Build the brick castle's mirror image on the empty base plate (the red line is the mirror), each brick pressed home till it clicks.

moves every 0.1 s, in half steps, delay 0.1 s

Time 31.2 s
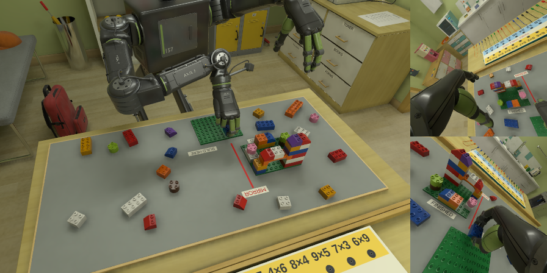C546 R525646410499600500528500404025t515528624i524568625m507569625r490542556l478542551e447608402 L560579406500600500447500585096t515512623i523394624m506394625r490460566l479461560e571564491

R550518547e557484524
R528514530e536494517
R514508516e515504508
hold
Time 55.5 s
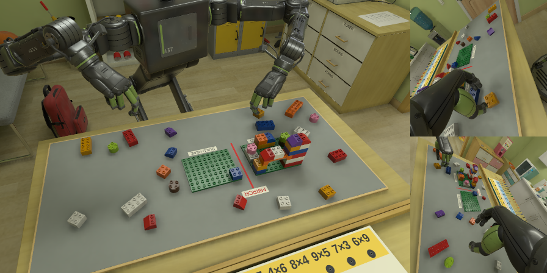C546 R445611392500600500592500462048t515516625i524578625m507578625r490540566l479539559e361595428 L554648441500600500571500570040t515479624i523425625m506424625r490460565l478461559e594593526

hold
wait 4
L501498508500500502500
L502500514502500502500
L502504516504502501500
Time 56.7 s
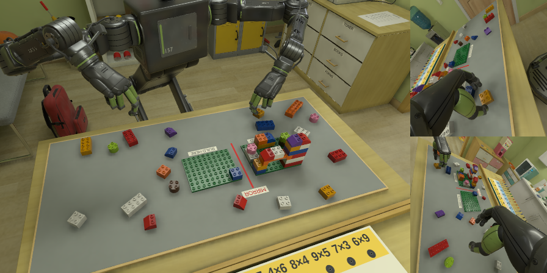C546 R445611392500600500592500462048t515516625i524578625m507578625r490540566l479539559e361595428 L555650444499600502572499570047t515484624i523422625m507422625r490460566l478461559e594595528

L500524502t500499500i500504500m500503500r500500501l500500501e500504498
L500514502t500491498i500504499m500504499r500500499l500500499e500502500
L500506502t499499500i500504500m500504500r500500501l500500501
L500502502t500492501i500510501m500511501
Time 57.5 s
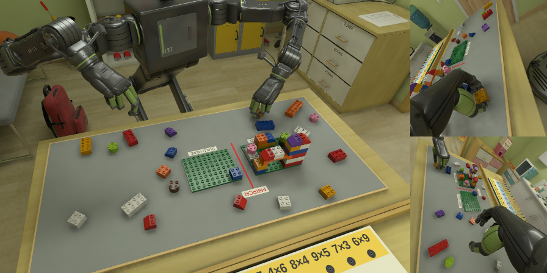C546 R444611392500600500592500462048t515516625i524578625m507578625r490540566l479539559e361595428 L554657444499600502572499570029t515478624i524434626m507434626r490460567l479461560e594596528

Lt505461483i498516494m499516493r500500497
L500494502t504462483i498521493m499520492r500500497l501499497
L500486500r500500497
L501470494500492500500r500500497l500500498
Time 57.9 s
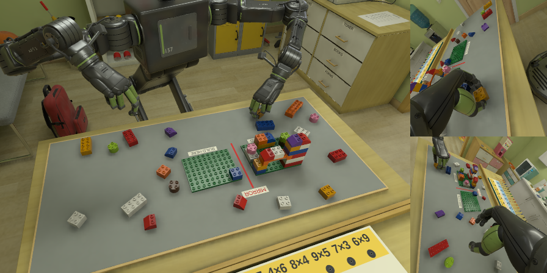C546 R445611392500600500592500462048t515516625i524578625m507578625r490540566l479539559e361595428 L555657444499600502572499570025t515472623i523431625m506431625r490460563l479460557e594596528

L504458486500482500500r500500497l500500498
L505454476500470500500
L507454465498458500500r500499497l500499498
L508456455498448500500
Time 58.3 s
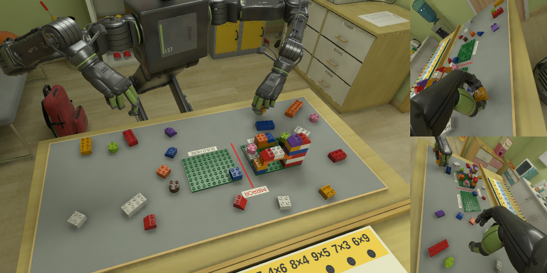C546 R445611392500600500592500462048t515516625i524578625m507578625r490540566l479539559e361595428 L555649441499600502562499579025t515472624i524432625m506432625r490460559l479460554e594592527

L511456451498440502500e491458475
L511458449498438502500r499499499l500499498e488454468
L509462449498438500500
L509466449498438500500
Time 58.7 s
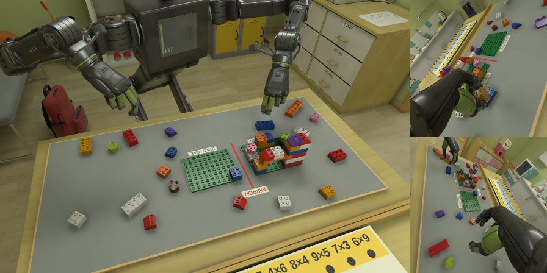C546 R445611392500600500592500462048t515516625i524578625m507578625r490540566l479539559e361595428 L558641432499600501528499596025t515472624i524432625m506432625r490459557l479459552e592584522

L509468449498438502500r500499499
L509472451498440502500e473468444
L508476455498444502500e469470441
L507480463498452502500e471478448
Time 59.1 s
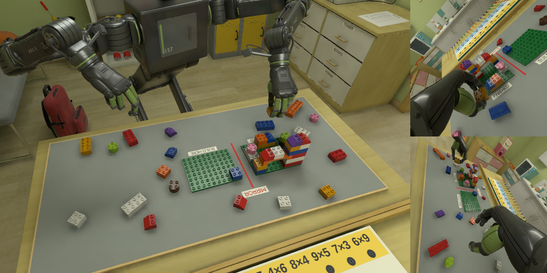C546 R445611392500600500592500462048t515516625i524578625m507578625r490540566l479539559e361595428 L560634418500600500476500597025t515472624i524432625m506432625r490458556l478458551e587577510

L506484471498462500500
L504488482500476500500
L503494494500490500500
L502498500500496500500
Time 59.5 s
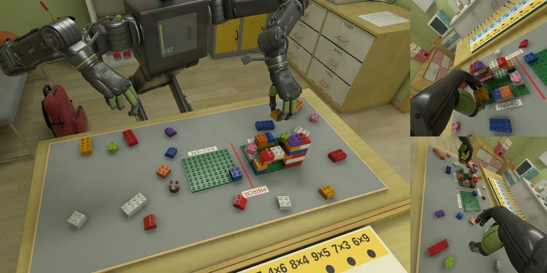C546 R444611392500600500592500462048t515516625i524578625m507578625r490540566l479539559e361595428 L562631411500600500449500586025t515472624i524432625m506432625r490458556l478458551e582573501

hold
hold
hold
B500498495
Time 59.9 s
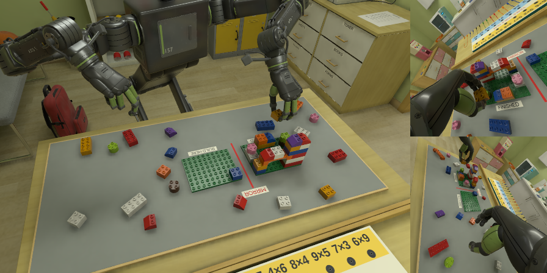C546 R445611392500600500592500462048t515516625i524578625m507578625r490540566l479539559e361595428 L562631411500600500447500585025t515472624i524432625m506432625r490458556l478458551e582573500

B500493482
B499486464
B498480450
B498477443
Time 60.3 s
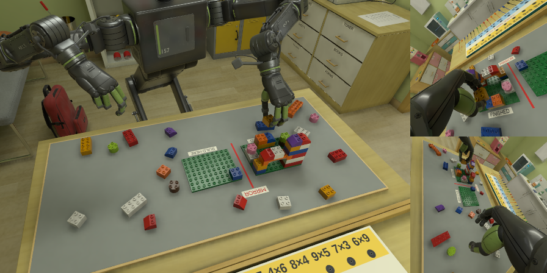C546 R436611392500600500590500457048t515516625i524578625m507578625r490540566l479539559e353595432 L555631404499600500452500588025t515472624i524432625m506432625r490458556l478458551e578573492

B498477443
B498480450
B498486464
B499494482
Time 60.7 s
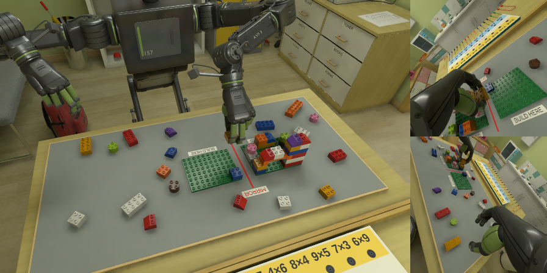C546 R405612394501600500581499442048t515516625i524578625m507578625r490540566l479539559e332595448 L524631386500600500468500595025t515472624i524432625m506432625r490458556l478458551e564573469

hold
hold
hold
hold
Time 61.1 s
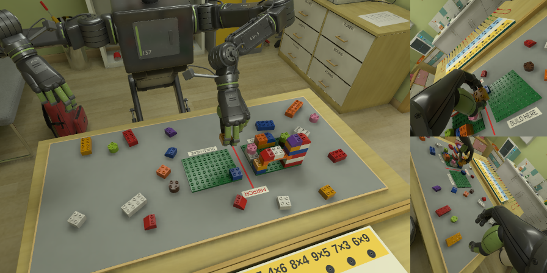C546 R402611395500600500580500440048t515516625i524578625m507578625r490540566l479539559e329595451 L520631384500600500471500596025t515472624i524432625m506432625r490458556l478458551e561573465

hold
hold
hold
hold
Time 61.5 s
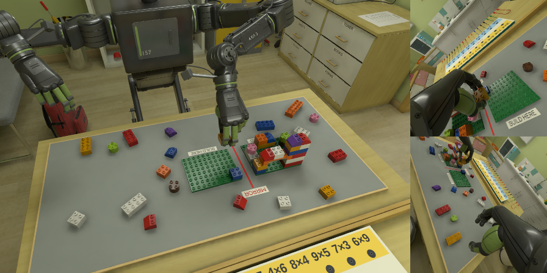C546 R400611395501600500580500439048t515516625i524578625m507578625r490540566l479539559e329595451 L519631383500600500471500596025t515472624i524432625m506432625r490458556l478458551e561573465

L502514502
R500498502 L500532500
R500498502 L506544485
L516550468
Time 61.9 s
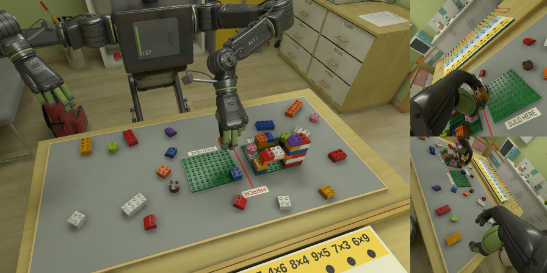C546 R401611395500600500580500439048t515516625i524578625m507578625r490540566l479539559e329595451 L519635383500600500471500596025t515472624i524432625m506432625r490458556l478458551e561575464

L525548451
L528542441
L522528453e481522477
L514514474e486508486
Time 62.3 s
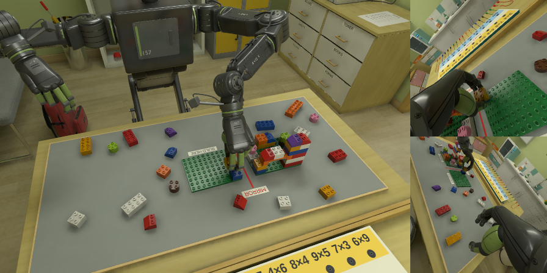C546 R401611395500600500580500439048t515516625i524578625m507578625r490540566l479539559e329595451 L524646371500600501471499596025t515472624i524432625m506432625r490458556l478458551e558583459

L507504491
hold
hold
hold
hold
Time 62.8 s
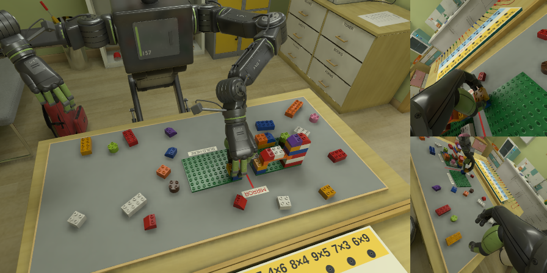C546 R401611395500600500580500439048t515516625i524578625m507578625r490540566l479539559e329595451 L526647369500600500471500596025t515472624i524432625m506432625r490458556l478458551e556584457

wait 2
L504498503
L507498505
L509498507502498498500
L509498507
